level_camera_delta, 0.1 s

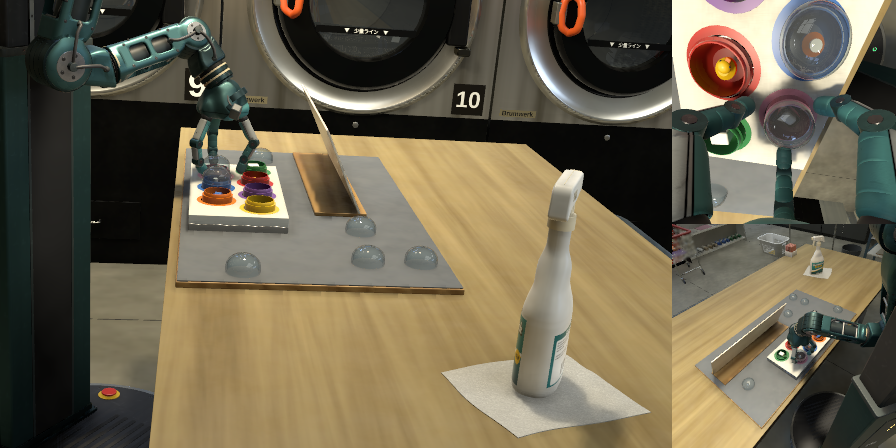R -186 494 1844, -1 100 -1, -99 -1 16, 67, tips 0 -41 153, 37 21 153, -37 21 153. Base. Camera 560, 2 31 95, 100 -8 0

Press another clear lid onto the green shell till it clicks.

R502472514500499499499t500500500i500500500m500499500 B500500500
